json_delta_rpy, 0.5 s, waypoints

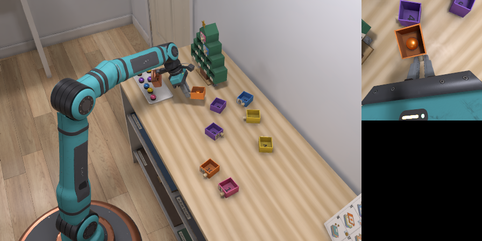R 763 78 72, 17 -41 -90, -81 -58 11, 12. Base. Camera -168 -968 1322, 45 54 -71, 75 -67 -3

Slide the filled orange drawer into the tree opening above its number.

{"arm": {"position": {"x": 42.0, "y": 22.3, "z": 9.6}, "rotation": {"roll": 1.1, "pitch": -3.5, "yaw": 27.3}, "grip": 0.00}, "base": {"forward": -0.1, "left": 0.0, "turn_left": 0.0}}
